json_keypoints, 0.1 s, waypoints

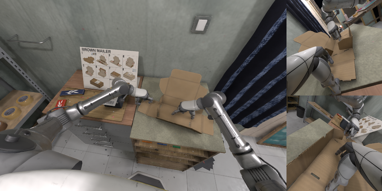R 556 -124 882, 1 1 -100, 5 100 1, 74, tips 9 -11 132, 17 112 134, 7 47 80, -11 43 72. L 583 131 889, 7 -21 -98, -30 93 -22, 35, tips 13 -14 124, 17 -82 124, 6 -47 81, -11 -43 72. Base. Head 15 50. Camera 127 22 1540, 62 17 -77, 26 -97 0
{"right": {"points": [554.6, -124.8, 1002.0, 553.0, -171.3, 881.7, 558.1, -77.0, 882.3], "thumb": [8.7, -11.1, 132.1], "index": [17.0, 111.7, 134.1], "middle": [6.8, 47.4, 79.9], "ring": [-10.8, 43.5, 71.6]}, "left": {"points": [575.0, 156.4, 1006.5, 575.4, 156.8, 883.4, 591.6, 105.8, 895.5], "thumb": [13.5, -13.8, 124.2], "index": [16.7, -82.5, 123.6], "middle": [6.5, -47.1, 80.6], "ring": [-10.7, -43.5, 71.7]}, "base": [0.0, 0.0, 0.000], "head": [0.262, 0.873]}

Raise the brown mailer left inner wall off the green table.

{"right": {"points": [553.1, -124.1, 988.3, 550.7, -165.3, 868.8, 554.3, -86.2, 867.8], "thumb": [9.6, -5.3, 133.5], "index": [19.8, 97.9, 137.7], "middle": [6.8, 47.4, 80.0], "ring": [-10.9, 43.4, 70.7]}, "left": {"points": [573.5, 147.1, 1028.0, 576.1, 138.8, 906.8, 587.7, 103.8, 915.4], "thumb": [15.5, -26.2, 121.6], "index": [16.6, -82.5, 123.2], "ring": [-11.5, -43.5, 71.3]}, "base": [0.1, -0.4, 0.000], "head": [0.255, 0.871]}
